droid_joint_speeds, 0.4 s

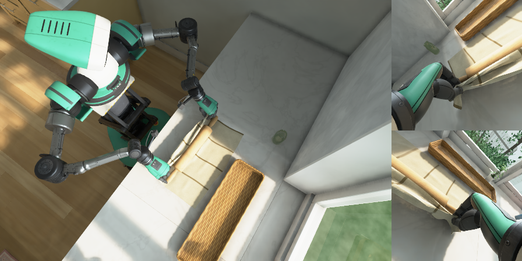R joints 104 59 -91 112 -116 71 -122, 550 -199 982, 0 0 -100, 100 0 0, 0, tips 13 38 125, 17 51 126, 4 48 127, -12 47 122, -28 88 110. L joints 97 47 -83 106 59 -77 62, 570 134 984, 1 -1 -100, -100 -1 -1, 0, tips 16 -36 125, 20 -51 126, 4 -47 126, -13 -47 122, -27 -49 109. Torso joints 228. Base. Camera 815 -299 2082, -22 29 -93, 83 55 -2

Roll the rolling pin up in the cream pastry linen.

[-0.03, -0.29, 0.03, -0.52, 0.07, -0.09, -0.23, 1.00, 0.000, 0.000, 0.000, 0.000, 0.000, 0.000, 0.000, 0.000, 0.000, 0.000, 0.000, 0.000, 0.000, 0.000, 0.000, -0.01, -0.25, 0.03, -0.52, 0.03, 0.11, -0.26, 1.00, 0.000, 0.000, 0.000, 0.000, 0.000, 0.000, 0.000, 0.000, 0.000, 0.000, 0.000, 0.000, 0.000, 0.000, 0.000, 0.000, 0.000, 0.000, 0.000]
